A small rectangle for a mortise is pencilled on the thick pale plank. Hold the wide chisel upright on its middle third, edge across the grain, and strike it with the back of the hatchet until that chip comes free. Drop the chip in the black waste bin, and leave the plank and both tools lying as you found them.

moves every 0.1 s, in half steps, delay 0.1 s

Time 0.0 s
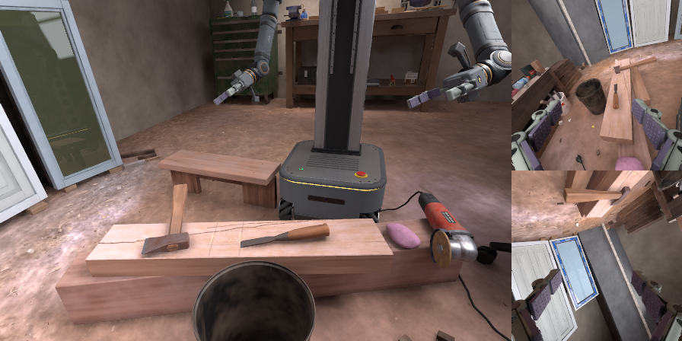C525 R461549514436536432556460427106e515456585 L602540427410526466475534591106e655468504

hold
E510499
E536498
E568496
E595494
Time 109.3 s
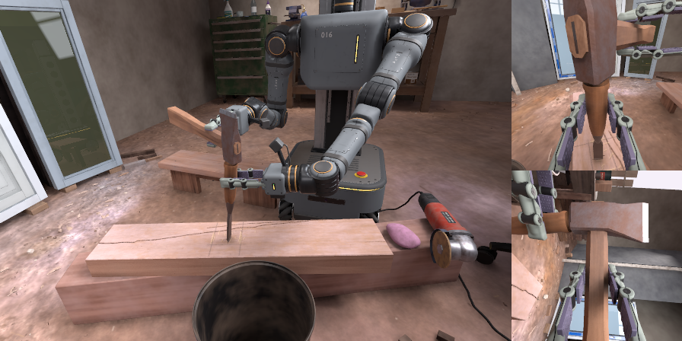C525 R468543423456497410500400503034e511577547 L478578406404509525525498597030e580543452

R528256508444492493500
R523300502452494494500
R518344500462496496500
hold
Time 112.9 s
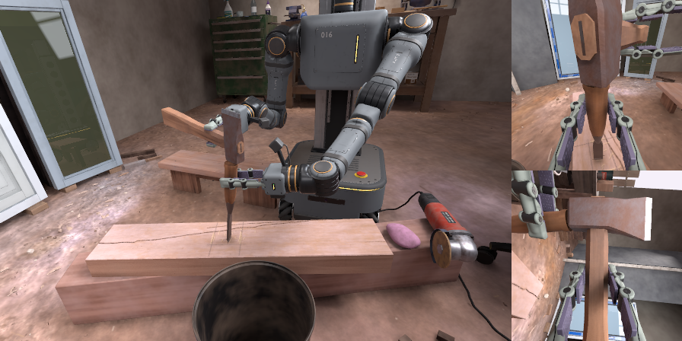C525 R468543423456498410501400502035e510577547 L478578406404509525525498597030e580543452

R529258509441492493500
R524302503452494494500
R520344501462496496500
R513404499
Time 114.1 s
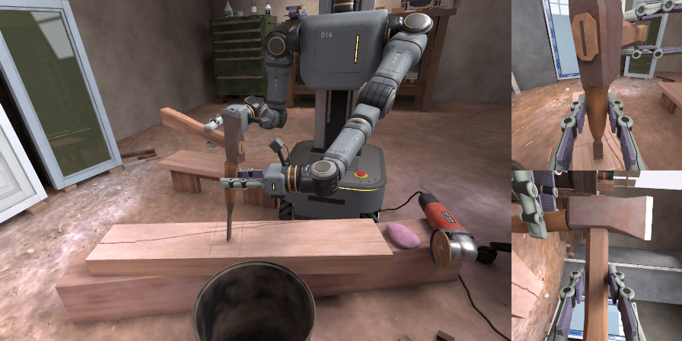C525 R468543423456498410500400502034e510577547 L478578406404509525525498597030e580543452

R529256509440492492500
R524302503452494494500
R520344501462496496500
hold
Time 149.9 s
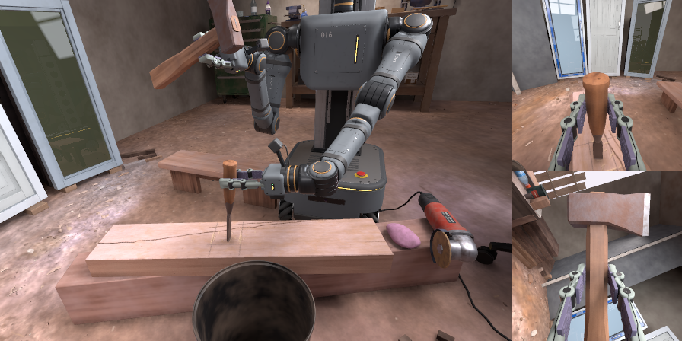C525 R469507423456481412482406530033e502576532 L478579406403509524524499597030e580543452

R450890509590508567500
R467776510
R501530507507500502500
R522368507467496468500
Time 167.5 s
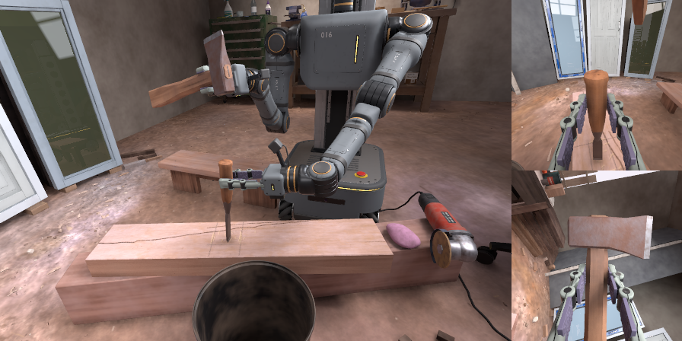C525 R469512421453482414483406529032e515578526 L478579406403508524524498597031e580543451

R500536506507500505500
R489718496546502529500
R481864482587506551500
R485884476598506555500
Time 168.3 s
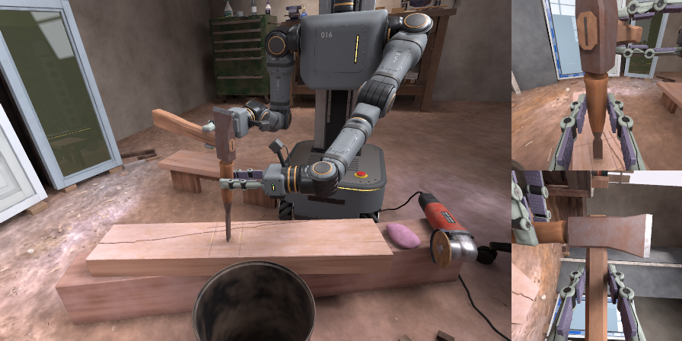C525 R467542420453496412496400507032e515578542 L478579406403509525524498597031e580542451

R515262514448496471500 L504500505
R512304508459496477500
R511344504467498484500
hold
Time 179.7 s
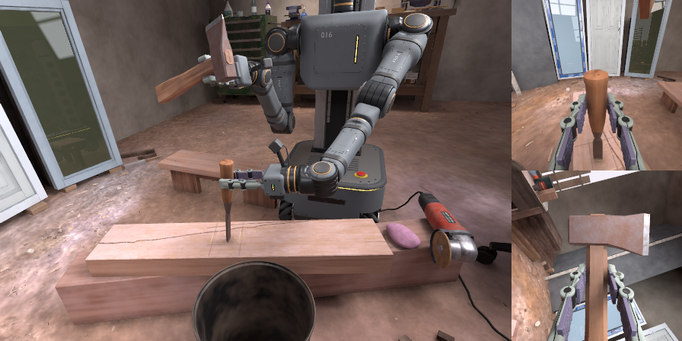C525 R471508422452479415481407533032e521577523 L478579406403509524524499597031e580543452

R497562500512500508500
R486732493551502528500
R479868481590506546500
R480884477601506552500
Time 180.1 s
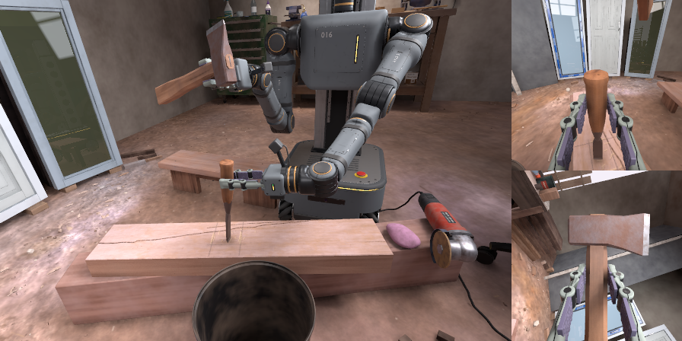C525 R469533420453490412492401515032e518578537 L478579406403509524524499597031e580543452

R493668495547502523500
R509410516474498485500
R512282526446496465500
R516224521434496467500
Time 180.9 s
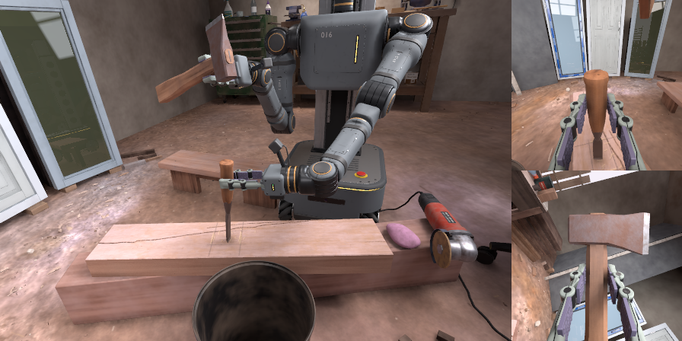C525 R471508422452479414481407533032e520577523 L478579406403509524524499597031e580543452

R497564500511500509500
R488732495551504528500
R479868481590506546500
R480882477603506551500
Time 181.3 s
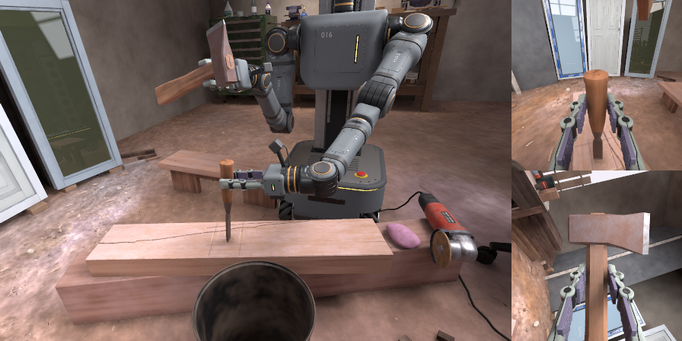C525 R469533420453490412492401515032e518578537 L478579406403509524524499597031e580543452

R493668495545502522500
R507422518475498487500
R510350526461496473500
R510358518466498482500
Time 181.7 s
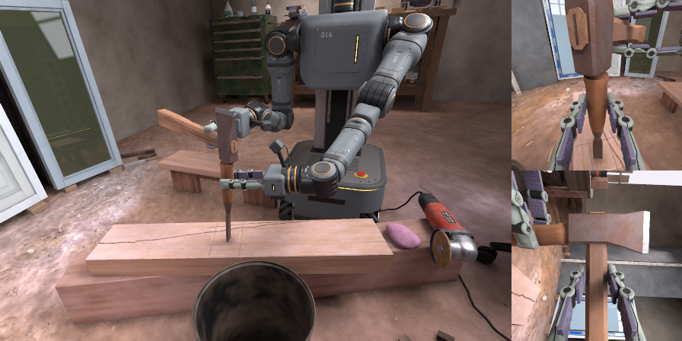C525 R469544420453496412496400507032e518578542 L478579406403509524524499597031e580543451

R506436510
hold
hold
hold
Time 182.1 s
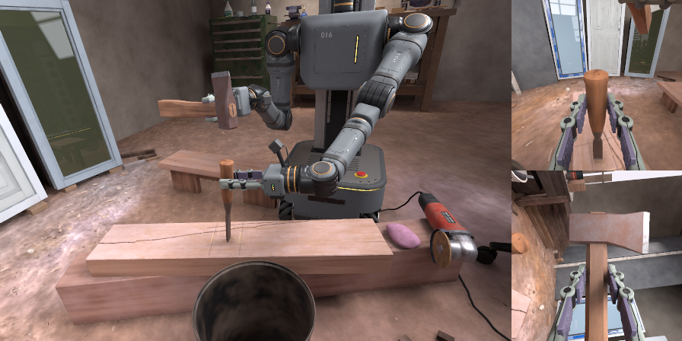C525 R469537421453493412492401511032e518578540 L478579406403509524524499597031e580543452

R504470502492498499500 L507494499503500503500
R507444502484498500500 L510488499
R511402504475496498500 L511488506503502503500
R517368507469494498500 L506488516501506502500
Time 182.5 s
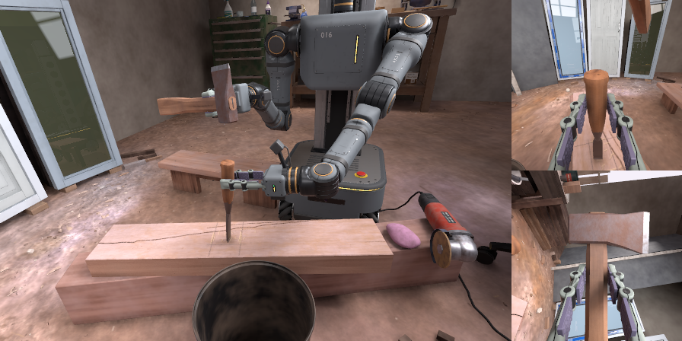C525 R470531421454488412492402517032e517578539 L479579406403508524524498597031e580544452

R521342509465494496500 L503492519500506503500
R522338510464494495500 L502498514
R518362508468494496500 L502502506500500503500
R514416507 L503502503
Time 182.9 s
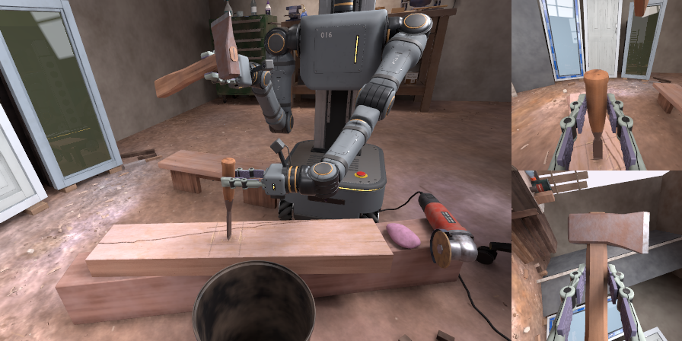C525 R472507423456474414488407535032e519578526 L479579408404507527527498596031e580544452

R497574505515500511500 L503502503500498500500
R482738500555504521500
R466872485597508535500
R465886478608510539500
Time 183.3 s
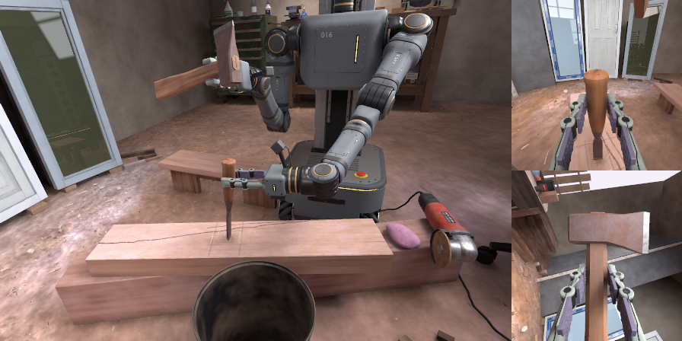C525 R470532422457488411497401514032e514578542 L479579408404507526526498597031e580545453

R485670495548504516500
R513412518472498490500
R524284527441494475500
R527226522432492477500 L501498502
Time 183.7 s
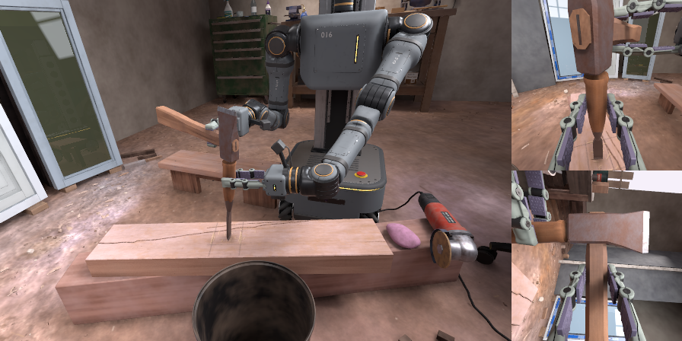C525 R469542422456494410500400507032e515577545 L479579408404506526526498597031e580545453

R523262512443494480500
R520304504454496484500
R517346501464496489500
L503498503
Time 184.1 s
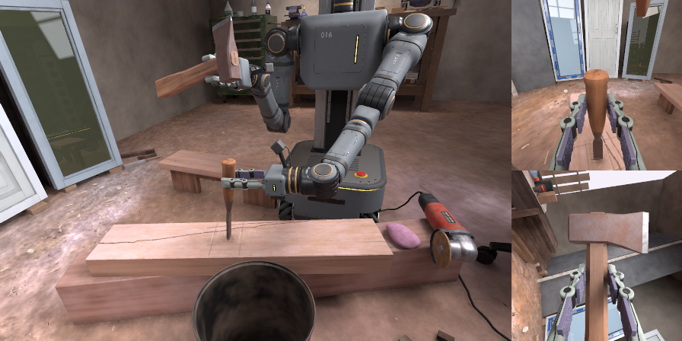C525 R472511423457476413490406531032e515578533 L479579408404506526526498597031e580545453

R496562501512500508500
R480732499552506521500
R466868485595510534500
R465884478607510537500
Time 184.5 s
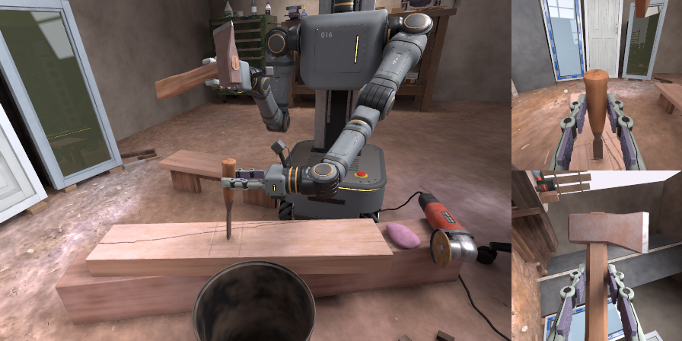C525 R470533422456488411497401515032e514578542 L479579408404507526526499597031e580545453

R485670495548504516500
R513412518472496490500
R524284527442492476500
R528226520432492477500
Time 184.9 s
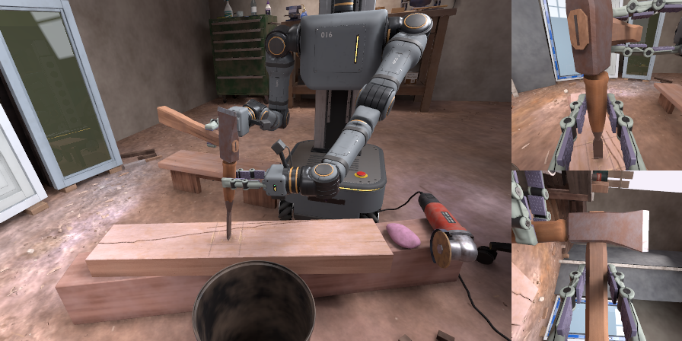C525 R469542422456493410500400507033e514577545 L479579408404507526526498597031e580545453

R525262513443494480500
R520304504453496485500
R515344502462496490500
R511406501
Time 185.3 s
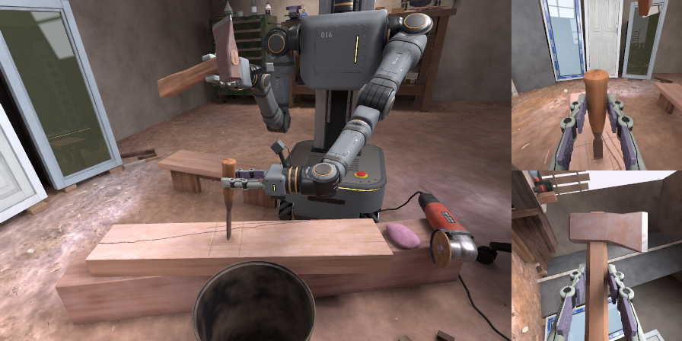C525 R472508423457474414489407534032e517578529 L479579408404507526526498597031e580545453

R496564501514502507500
R480732499554506519500
R466870485595508534500
R465884478607508537500
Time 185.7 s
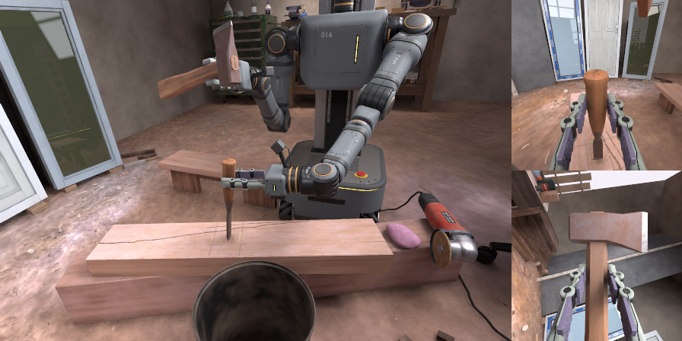C525 R470532422457488411497401514032e514578542 L479579408404507526526499597031e580545453

R485670495547504517500
R513412518472498490500
R521284527448494471500
R527224519429492477500
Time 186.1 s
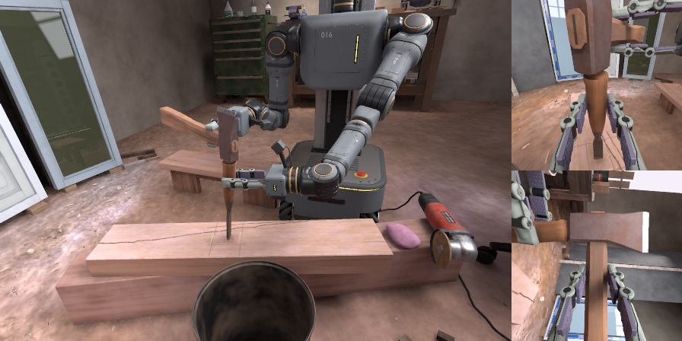C525 R469543422456495410500400505032e514577545 L479579408404507526526498597031e580545453

R523260512439494482500
R520302504451496487500
R515344502462496490500
R513404502
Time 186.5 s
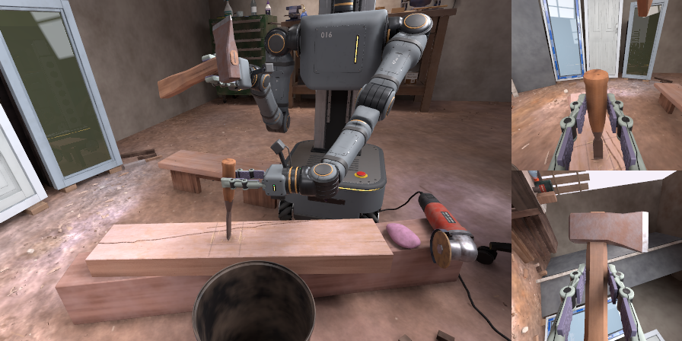C525 R472508423457474414489406534032e516578529 L479579408404507526526499597031e580545453

R497564503514502507500 L503498503
R480732499554506519500
R466870485595508534500
R465884478607508537500
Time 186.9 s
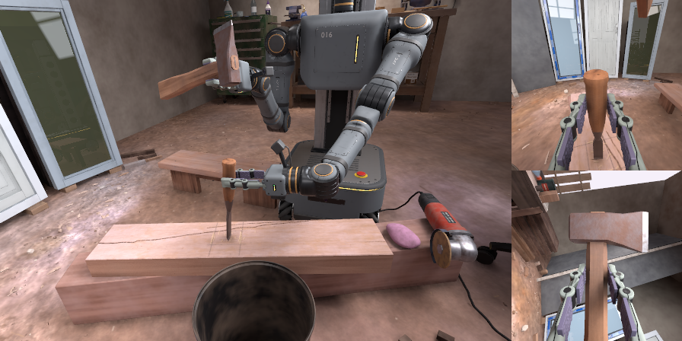C525 R470532422457488411497401514032e514578542 L479579408404507526526499597031e580545453

R485670495548504516500
R513412518472498490500
R524284527441494477500
R528226520431492478500
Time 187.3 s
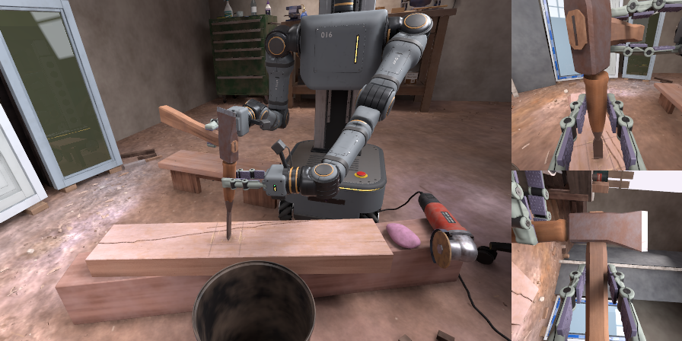C525 R469542422456494410500400507033e514577545 L479579408404507526526498597031e580545453

R523262512443494480500
R520304504454496484500
R515346502464496489500
hold
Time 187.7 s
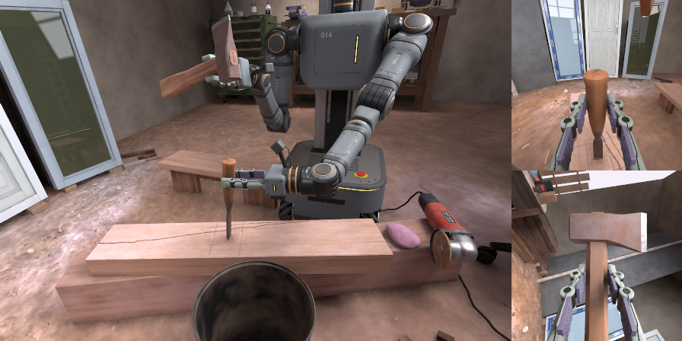C525 R472508423457474414489406534032e517578529 L479579408404507526526499597031e580545453

R496564501512500508500
R480732499552506521500
R464870483595510534500
R465884478608510539500
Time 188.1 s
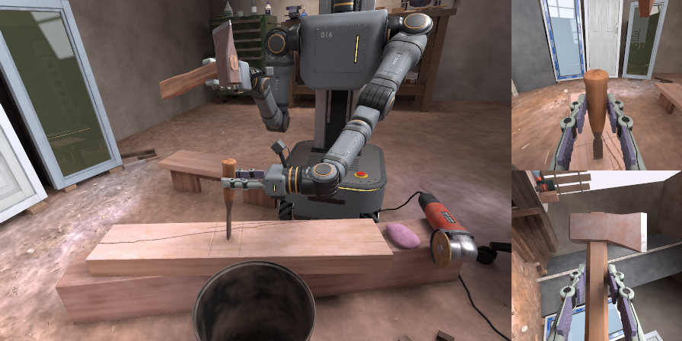C525 R470533422457488411498401515032e514578542 L479579408404507526526499597031e580545453

R486670493548504516500
R513422518475496490500
R514354528466494476500
R514358519
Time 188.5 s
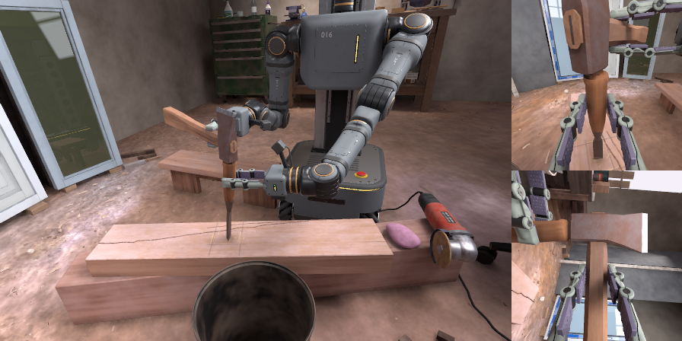C525 R469545422456497410500400504032e513577546 L479579408404507526526499597031e580545453

R509432511479498494500
hold
hold
hold
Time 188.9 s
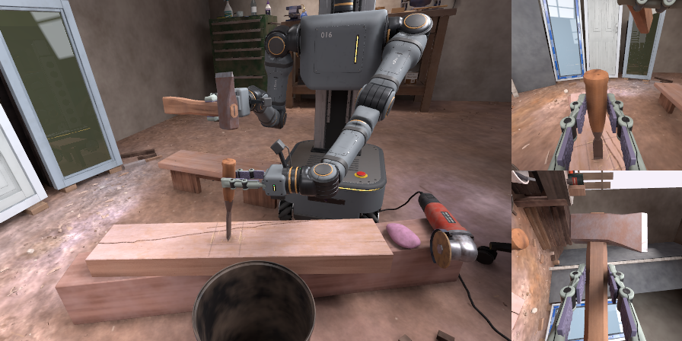C525 R470537424457491410498401512032e512577546 L479579408404507526526499597031e580545453

R506456500489500499500
R510414502478498496500
R515352502464498492500
R520316504455496488500
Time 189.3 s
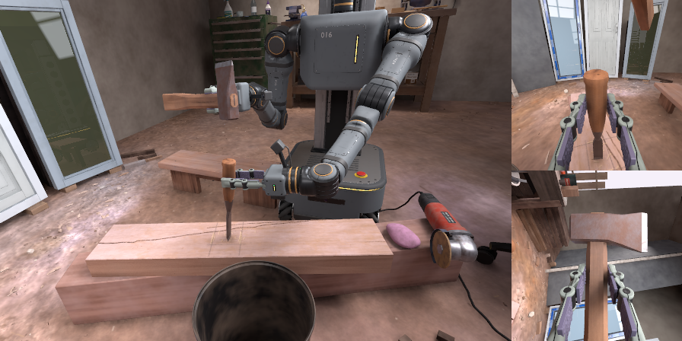C525 R471527423457484411495402520032e513578542 L479579408404507526526499597031e580545453

R519316507457496490500
R515370508468496494500
R498540504507500505500
R480720499551504519500
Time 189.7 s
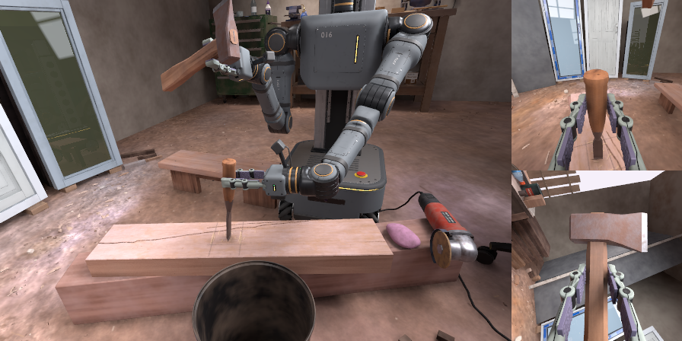C525 R473505424457470415490408537032e517578529 L479579408404506526526499597031e580545453

R466866485594510532500
R466884479608510536500
R486670496548506516500
R512412516472496490500
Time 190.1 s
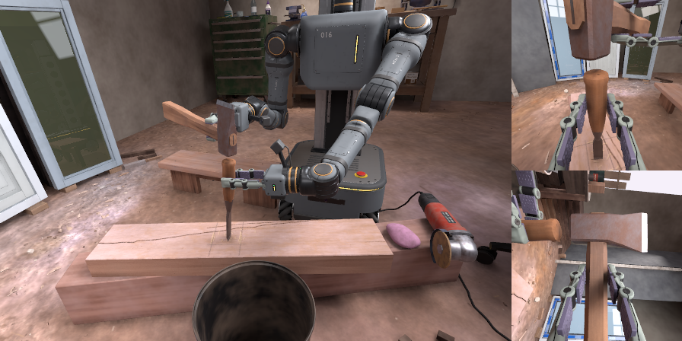C525 R468555421455501411508400495034e516577547 L480579408404506526526499597031e581545453

R522284526444492475500
R527228519433492478500
R526262512445494482500
R521304506454496487500
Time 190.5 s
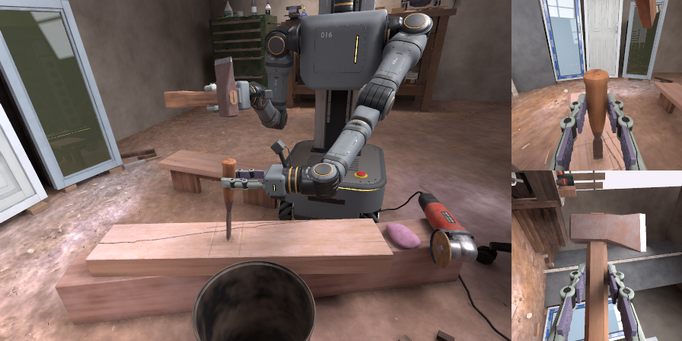C525 R471522424457480412495403524032e514578540 L479579408404507526526499597031e580545453

R515344502462496490500
hold
R496564501512500505500
R479734497554506519500
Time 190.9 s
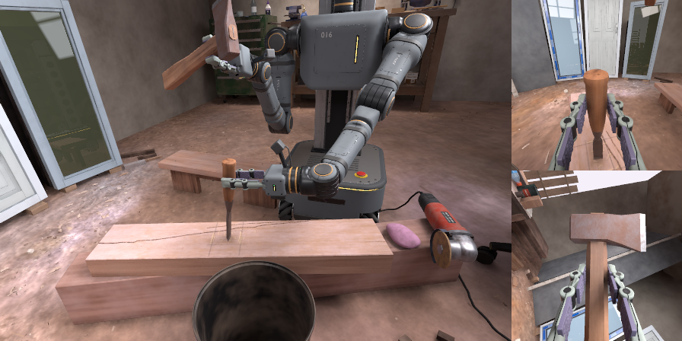C525 R473506424457470415491408537032e517578529 L479579408404507526526499597031e580545453

R466872485597510532500
R466884479608510536500
R486670496548504516500
R512412516472496490500
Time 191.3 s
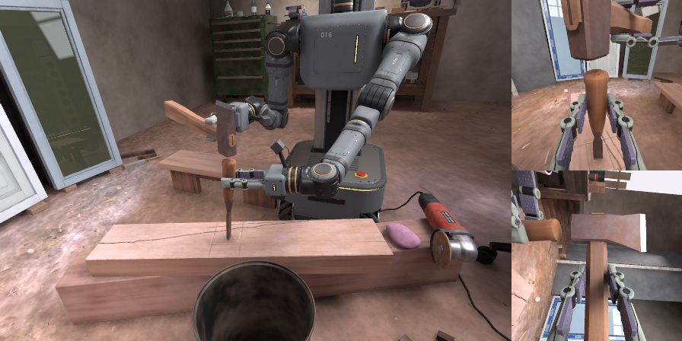C525 R468555421455501411508400495034e516577547 L480579408404507525525498597031e581545453

R521286524445492476500
R527228519433492478500
R525262513445494482500
R521304506453496485500
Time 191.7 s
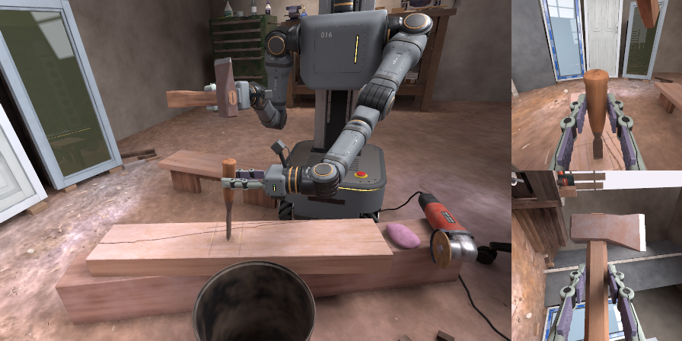C525 R471522424457480412495403524032e513578540 L479579408404507526526499597031e580545453

R515346502462496490500
hold
R496564501514502507500
R479732497554506519500
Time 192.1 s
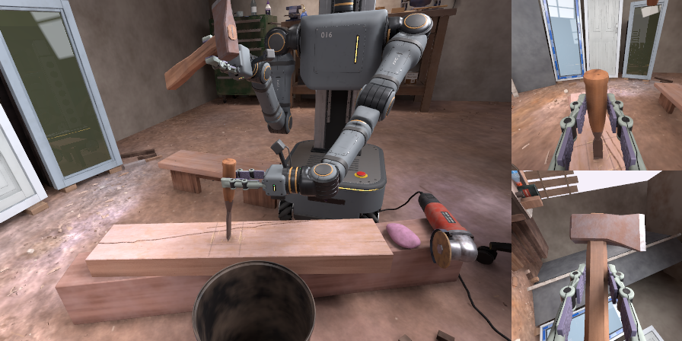C525 R473506424457470415491407537032e516578529 L479579408404507526526499597031e580545453

R466870485597510532500
R466884479608510536500
R486672496548504516500
R512412516472496490500
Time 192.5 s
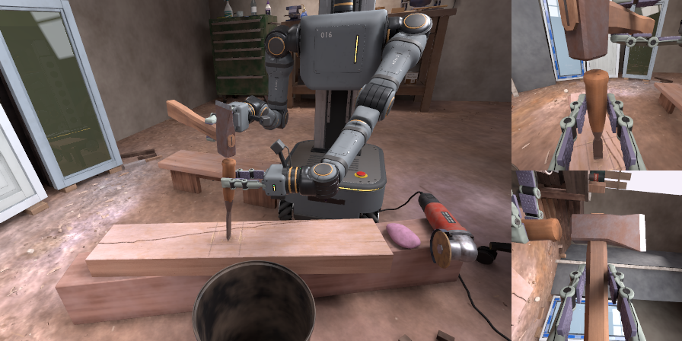C525 R468555421455501411508400495034e516577547 L480579408404507526526498597031e581545453

R522286526442492476500
R527228519432492477500
R526262512443494480500
R521304506454496487500
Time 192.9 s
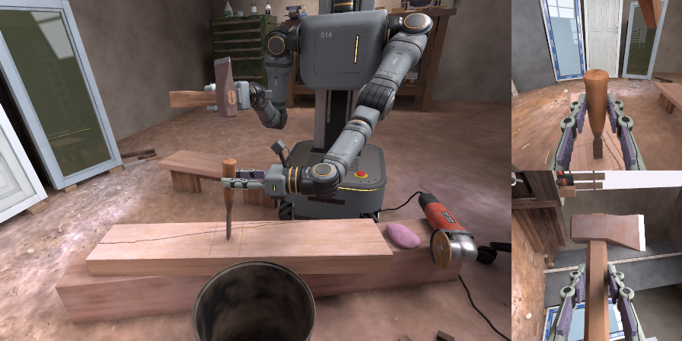C525 R471522424457480412495403525032e514578540 L479579408404507526526499597031e580545453

R515346502464496492500
hold
R496564501512500505500
R479732497555506518500
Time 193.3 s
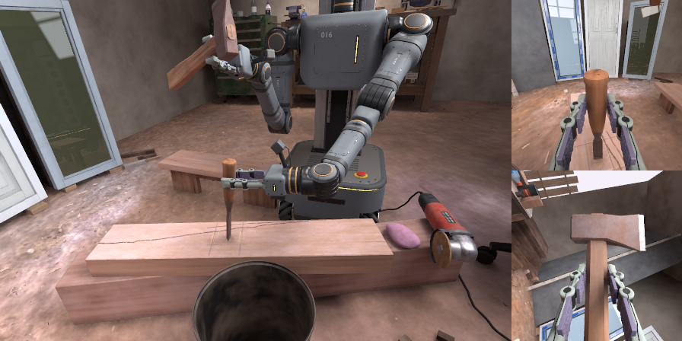C525 R473506424458470415491408537032e516578530 L479579408404507526526499597031e580545453

R466870485596510531500
R466884479608510536500
R486670496548504516500
R512412516471496491500
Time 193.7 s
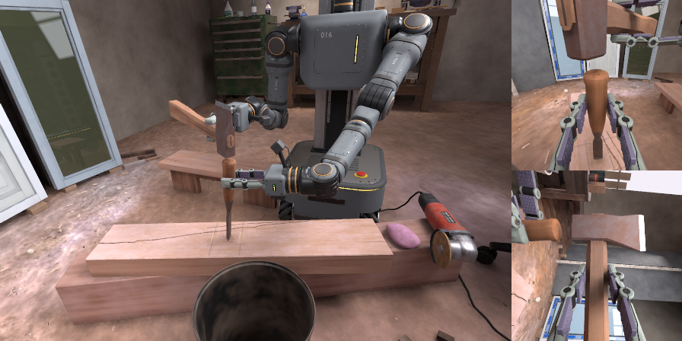C525 R468555421455502410508400494034e515577547 L480579408404507526526498597031e580545453

R522286526442494476500
R527228519432492477500
R526260512445494482500
R520304504454494487500
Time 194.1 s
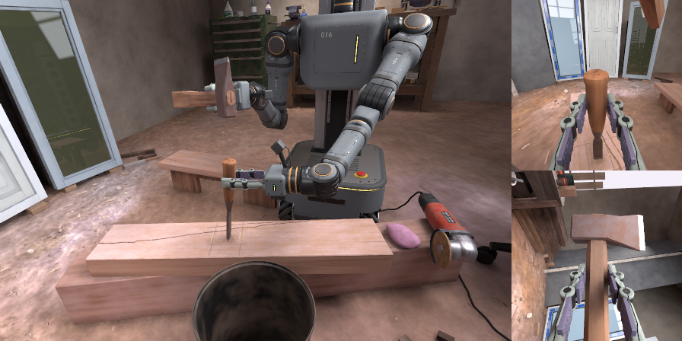C525 R471522424457480412495403524032e514578540 L479579408404507526526499597031e580545453

R515346502464496492500
hold
R496564501512502505500
R479732497553506518500
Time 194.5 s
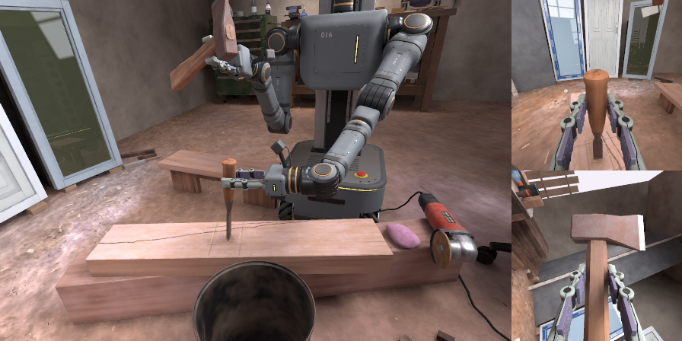C525 R473504424458470415490408538032e516578528 L479579408404507526526499597031e580545453

R466870485596510531500
R466884479608510536500
R486670496548504516500
R512412516471496491500
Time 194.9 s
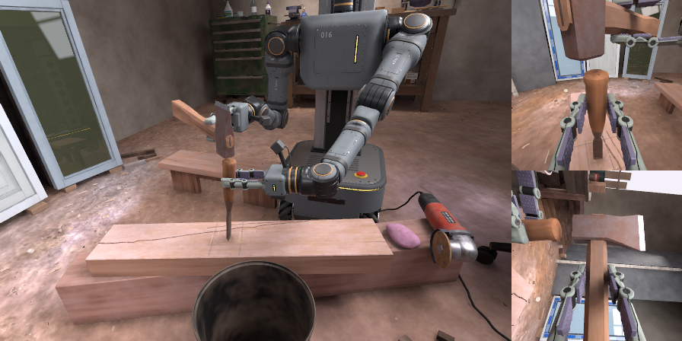C525 R468555421455501411508400495034e516577547 L479579408404507526525498597031e580545453

R522286526442492476500
R527228519433492478500
R526262512445494482500
R521304506454496487500
